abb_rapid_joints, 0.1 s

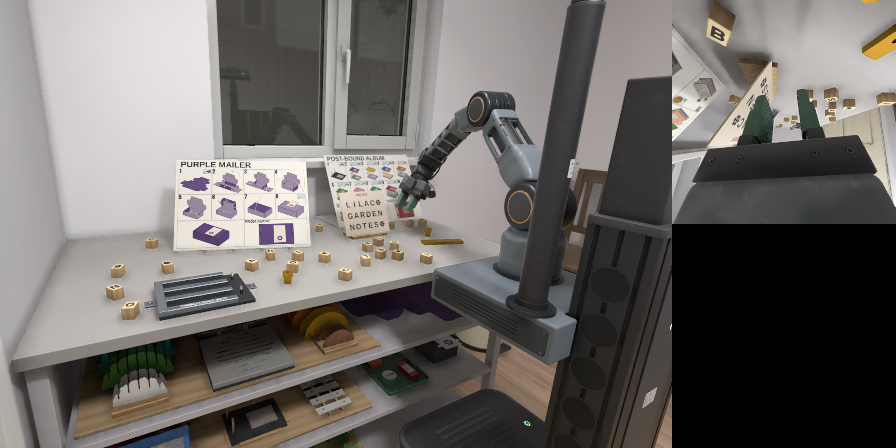R joints 13 38 87 33 64 43, 570 -26 848, 3 49 -87, -95 -25 -18, 32. Torso joints 388. Base. Camera -448 830 1119, 84 -47 -26, -48 -88 3
MoveAbsJ [13.3,38.3,86.8,32.8,64.3,42.8], vmax, fine, tool0;
g_MoveTo 32.0;
Set_torso [388.3];
Set_base [0.0,0.0,0.0];

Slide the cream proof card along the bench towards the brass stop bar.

MoveAbsJ [17.9,45.9,76.0,40.6,74.6,53.4], vmax, fine, tool0;
Set_base [0.1,0.0,0.0];
